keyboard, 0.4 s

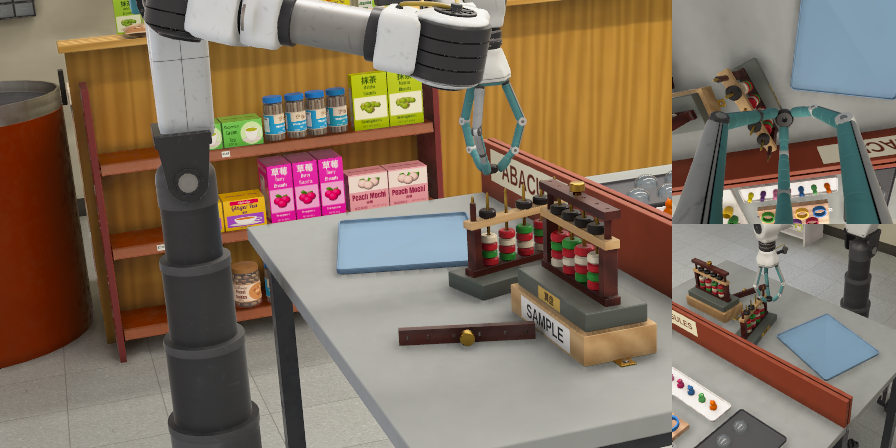R 231 433 1797, 1 100 1, 42 -1 91, 22, tips 0 -16 199, 15 9 199, -16 9 199. Base. Camera 1468, -2 28 96, 100 8 0

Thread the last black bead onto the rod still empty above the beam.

> d10 f2 s52 e3 x15 thumb 0 -1 0 index -1 0 -1 middle 0 1 0
